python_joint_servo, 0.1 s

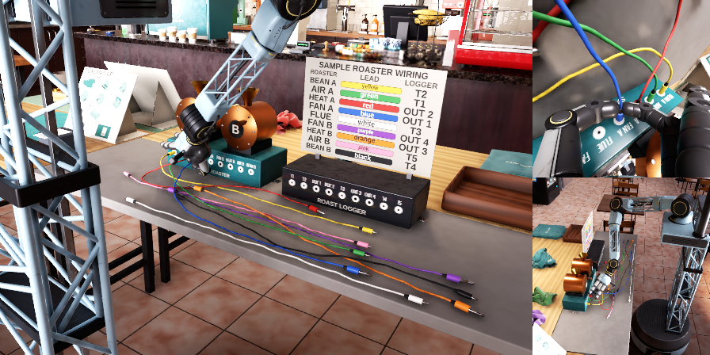R joints 18 99 34 104 -18 -35 -98, 601 311 45, 41 57 -71, -10 81 58, 1, tips 0 -15 157, 30 114 166, 0 10 159, -30 114 166. Torso joints 819. Base. Camera -430 -819 586, 73 57 -36, 62 -78 3
arm.servo_j([0.316, 1.726, 0.592, 1.822, -0.319, -0.613, -1.718])
arm.gripper.move(0.001)
arm.move_thumb(0.000, -0.015, 0.157)
arm.move_index(0.030, 0.114, 0.166)
arm.move_middle(0.000, 0.010, 0.159)
arm.move_ring(-0.030, 0.114, 0.166)
torso.move(0.819)
base.move(0.000, 0.000, 0.000)

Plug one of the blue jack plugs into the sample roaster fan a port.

arm.servo_j([0.316, 1.722, 0.594, 1.818, -0.319, -0.607, -1.717])
arm.gripper.move(0.000)
arm.move_thumb(0.000, -0.001, 0.149)
arm.move_index(0.030, 0.109, 0.169)
arm.move_middle(0.000, -0.011, 0.146)
arm.move_ring(-0.030, 0.109, 0.169)
